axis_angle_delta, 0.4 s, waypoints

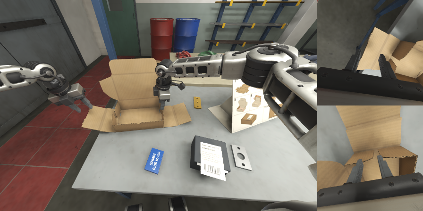R 531 -84 84, 9 4 -100, -100 -1 -9, 37. L 527 295 113, 15 -14 -98, 17 -97 16, 46. Base. Head -8 44. Camera 119 -11 475, 72 -10 -69, -14 -99 0

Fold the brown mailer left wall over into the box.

right position: 0.2 -0.1 -1.2; rotation: -0.38 0.92 0.03 0.6; gripper: 3.8
left position: 0.1 5.9 -5.0; rotation: -0.66 -0.40 0.64 5.7
base: 0.0 0.0 0.0
head: 0.0 -0.1
